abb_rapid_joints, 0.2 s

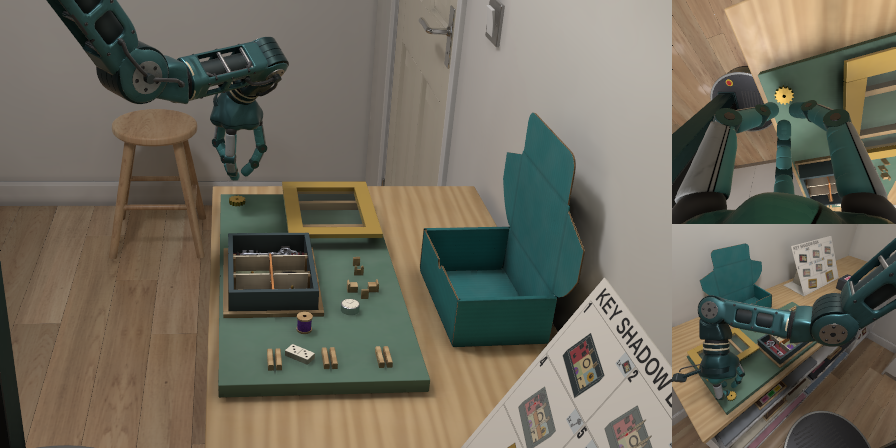R joints -51 25 67 39 -98 84, 293 373 96, 0 -1 -100, 87 -49 0, 16, tips 0 -16 152, 14 8 152, -14 8 153. Torso joints 814. Base. Camera 717 -1176 803, -13 88 -45, 98 17 5
MoveAbsJ [-51.1,24.6,67.2,39.5,-97.7,84.1], vmax, fine, tool0;
g_MoveTo 15.6;
Set_thumb [0.0,-16.3,152.1];
Set_index [13.9,8.0,152.3];
Set_middle [-13.8,8.0,152.7];
Set_torso [814.5];
Set_base [0.0,0.0,0.0];

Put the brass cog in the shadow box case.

MoveAbsJ [-50.9,24.9,64.6,39.4,-95.9,82.5], vmax, fine, tool0;
g_MoveTo 19.6;
Set_thumb [0.0,-19.3,152.1];
Set_index [16.9,10.0,152.3];
Set_middle [-16.8,10.0,152.7];
